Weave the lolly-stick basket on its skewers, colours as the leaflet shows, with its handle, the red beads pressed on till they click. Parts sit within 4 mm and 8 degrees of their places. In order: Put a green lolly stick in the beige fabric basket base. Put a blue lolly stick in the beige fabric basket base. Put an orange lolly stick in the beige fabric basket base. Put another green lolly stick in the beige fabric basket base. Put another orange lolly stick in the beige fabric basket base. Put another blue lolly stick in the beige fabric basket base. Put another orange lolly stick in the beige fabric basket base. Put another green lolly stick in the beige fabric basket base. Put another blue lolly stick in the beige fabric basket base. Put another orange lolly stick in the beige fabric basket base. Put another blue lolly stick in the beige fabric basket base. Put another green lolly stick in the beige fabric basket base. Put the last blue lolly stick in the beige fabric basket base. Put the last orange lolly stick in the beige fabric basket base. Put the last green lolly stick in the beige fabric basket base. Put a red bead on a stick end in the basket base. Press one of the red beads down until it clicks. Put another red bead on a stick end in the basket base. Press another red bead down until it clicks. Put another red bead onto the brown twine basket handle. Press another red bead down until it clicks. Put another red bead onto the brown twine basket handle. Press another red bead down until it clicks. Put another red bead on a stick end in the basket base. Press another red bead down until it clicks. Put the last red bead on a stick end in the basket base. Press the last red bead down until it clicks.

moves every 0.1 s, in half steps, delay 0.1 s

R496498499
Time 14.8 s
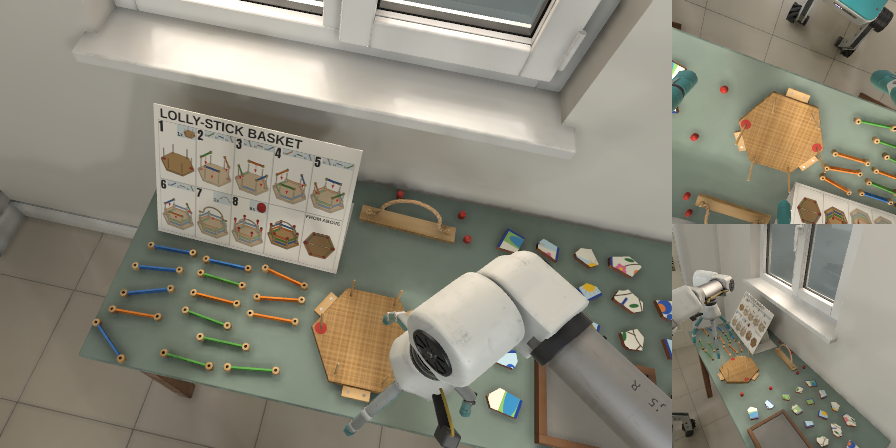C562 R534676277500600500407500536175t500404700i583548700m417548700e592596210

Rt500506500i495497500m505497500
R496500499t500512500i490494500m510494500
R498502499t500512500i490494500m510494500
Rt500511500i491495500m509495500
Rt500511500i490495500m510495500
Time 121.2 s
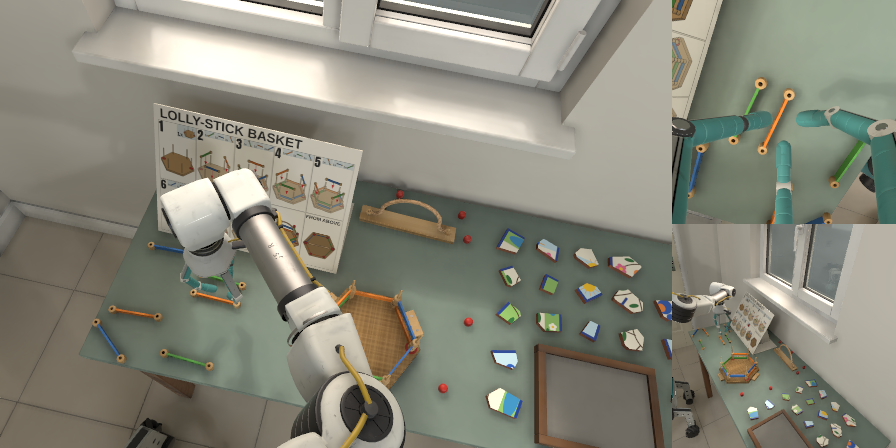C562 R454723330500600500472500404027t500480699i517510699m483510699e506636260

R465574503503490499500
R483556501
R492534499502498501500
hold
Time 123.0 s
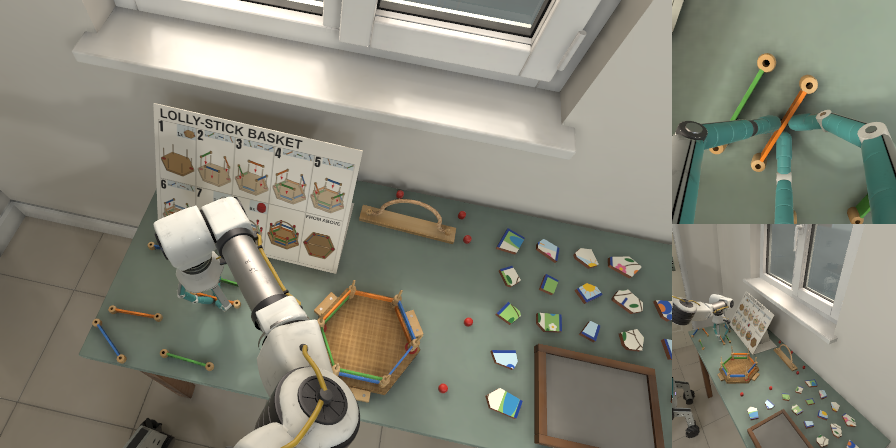C562 R449741330500600500477500403007t500490700i509506699m492505700e499643260

Rt500499500i497498501
Ri496498501m499500500
R498494499i496497500
R498480499t500506498i493496497m507496497
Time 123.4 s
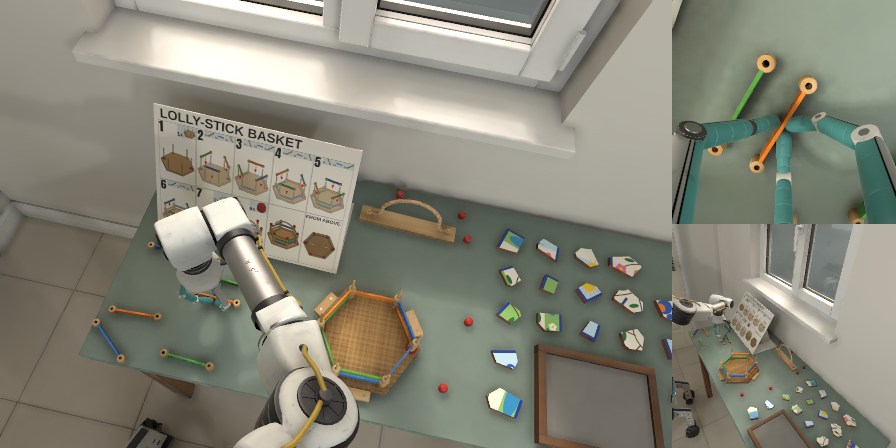C562 R449742330500600500477500403006t500489700i506504700m492505700e499644260

R499462497500502500500t500518493i479487489m522487490
R503438497500508500500t500529487i468480480m534480481
R511420493500514500500t500531485i464478476m537478477
R525408488500526500500i463478476
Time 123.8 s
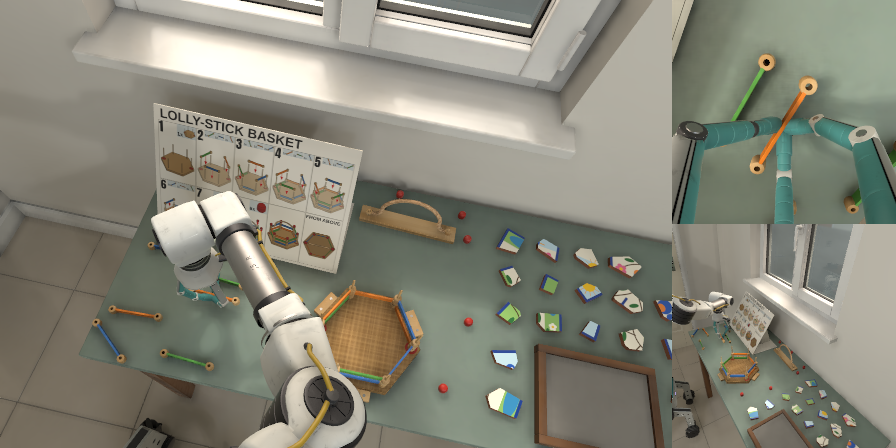C562 R450734330500600500474500403000t500492698i503503699m496503698e502641260

R541404480500536500500
R556410473498544499500
R568420468497546501500
R578432463497546501500
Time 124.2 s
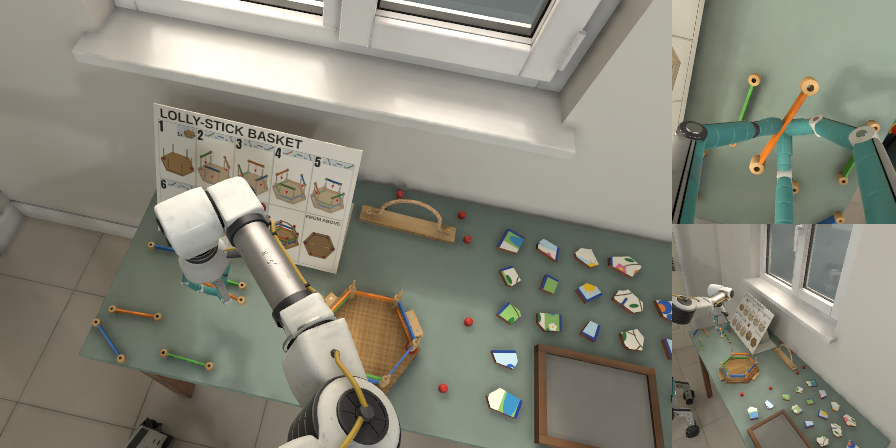C562 R458720327500600500454500411000t500493698i503503698m496503698e511635255

R586442459497546501500
R591454457498546499500
R593462456498548499500
R595470456498548499500
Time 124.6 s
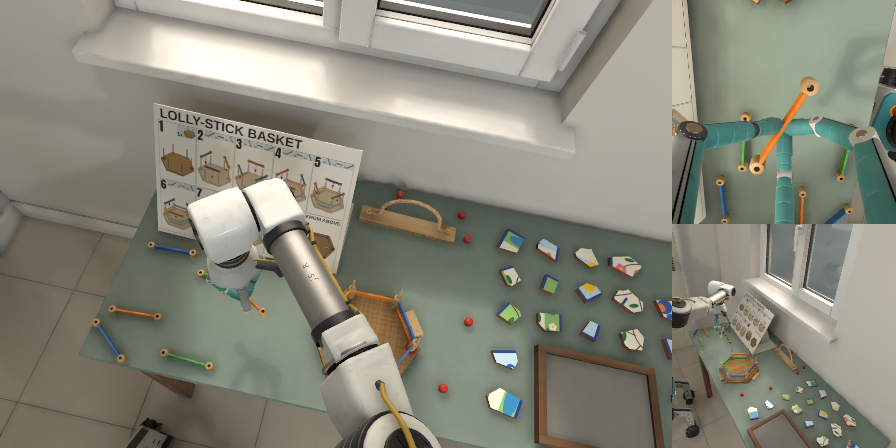C562 R473712320499600500432499426000t500493698i503503698m496503698e521631245

R598476455497548501500
R600480456497546501500
R600486454497546501500
R600490454498546499500
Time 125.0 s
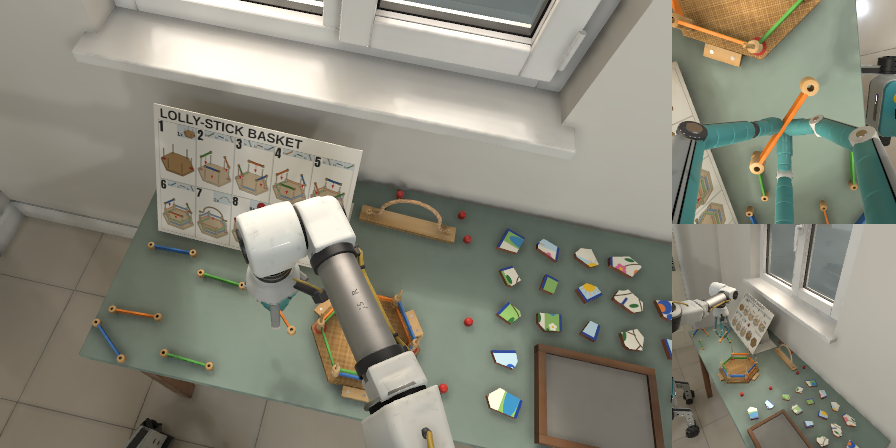C562 R489708313498600499415498447000t500493698i503503698m496503698e529628234

R598494453498544499500
R593498458498536499500
R582502463500524500500
R558510471
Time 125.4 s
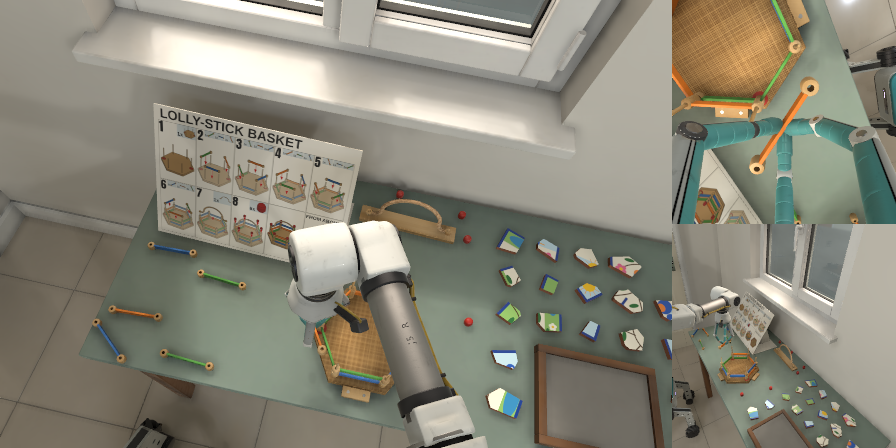C562 R505708306498600499406498466000t500493698i503503698m496503698e534626223

R536516483
R515512493501502498500
hold
hold
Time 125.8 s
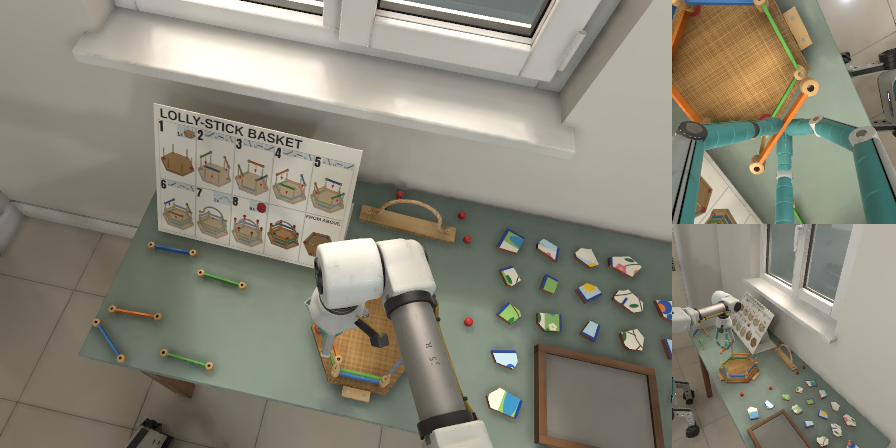C562 R509711304498600499405498468000t500493698i503503698m496503698e535625220

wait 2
R497500497500498500500
R497504497500496500500
R495506496500494500500
R497508497
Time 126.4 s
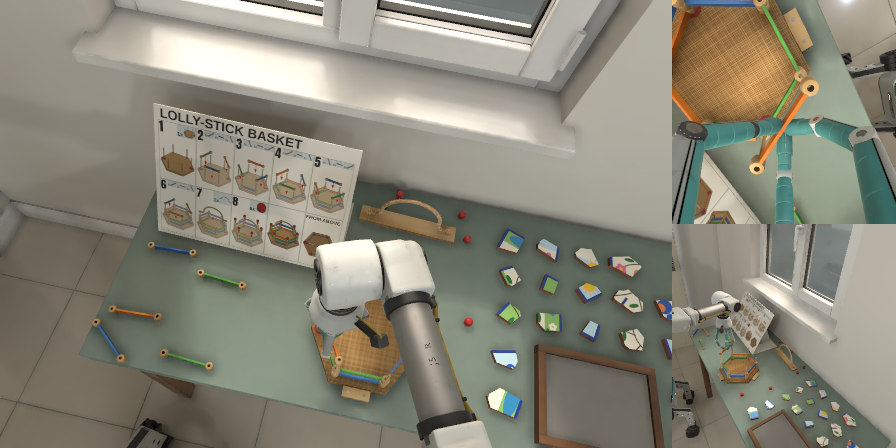C562 R509711304498600499406498467000t500493698i503503698m496503698e535626220

R496510499
R496510499
R496510499
R498510499
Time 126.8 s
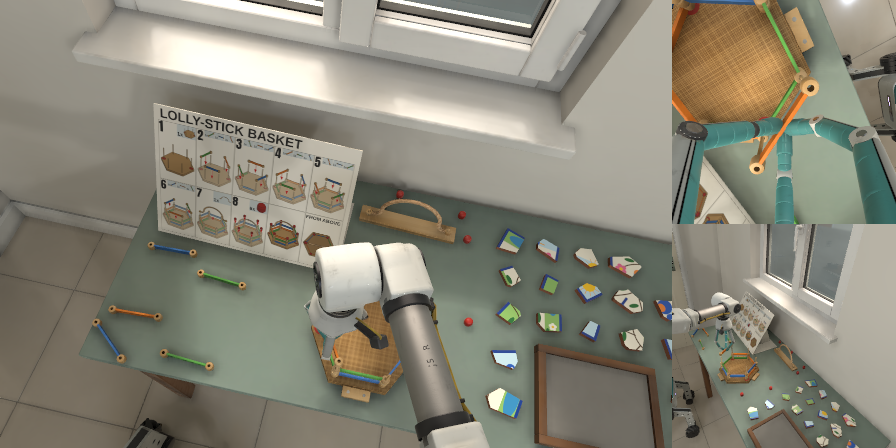C562 R509713304498600499406498465000t500493698i503503698m496503698e535626220

R498510499
R498510499
R498510499
R498510499
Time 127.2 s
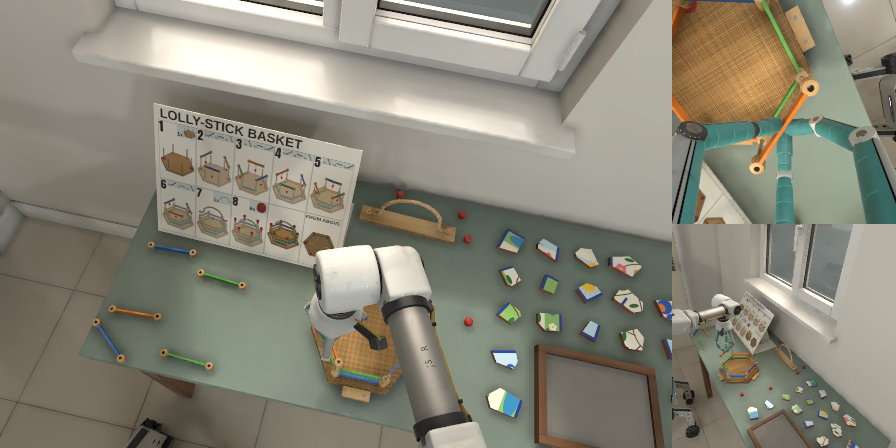C562 R509715304498600499406498465000t500493698i503503698m496503698e534627220

R499508497
hold
hold
hold
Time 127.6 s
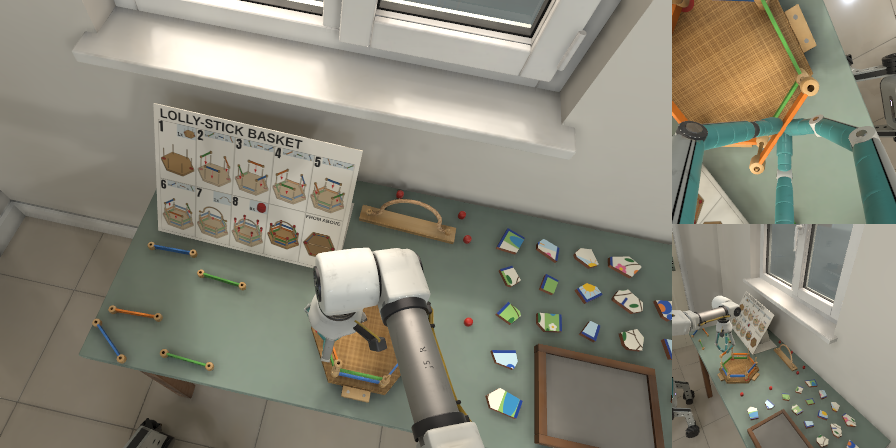C562 R509717304498600499406498465000t500493698i503503698m496503698e534628220

R496498499
hold
R496500499
R498508499
R498520499
R498532499
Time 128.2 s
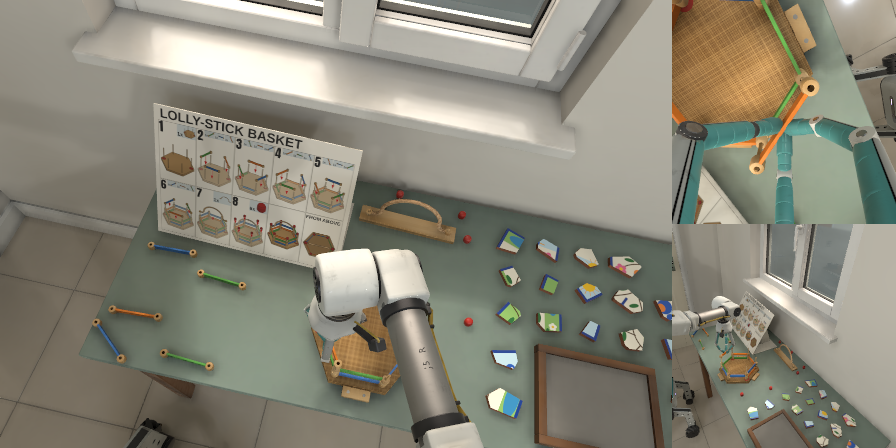C562 R509718304498600499406498465000t500493698i503503698m496503698e534628220

R496540499
R496536499
R496528499
hold
